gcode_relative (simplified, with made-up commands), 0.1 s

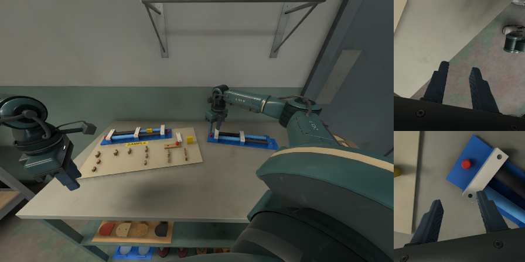R 490 -510 891, 10 0 -100, -8 -100 -1, 48. L 486 58 970, 0 1 -100, -99 16 0, 30. Base. Head -40 34. Camera 97 -57 1286, 63 -53 -56, -65 -76 0

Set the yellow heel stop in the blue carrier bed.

T1 G91 G1 X13.9 Y18.9 Z1.0 A0.7 B1.1 C-6.2 S47.9
